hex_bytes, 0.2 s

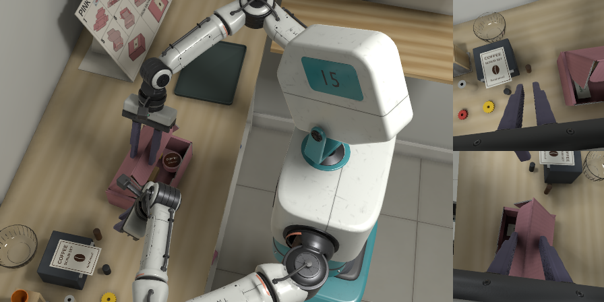R -191 1402 857, -18 92 -34, -93 -5 37, 42. L -230 1408 665, -47 87 18, 36 0 93, 18. Base. Camera 2399, 2 85 53, 100 -2 0

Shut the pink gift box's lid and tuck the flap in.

7D375B88363D6F2777ADD7EA79781A88C850A00B9F800800800
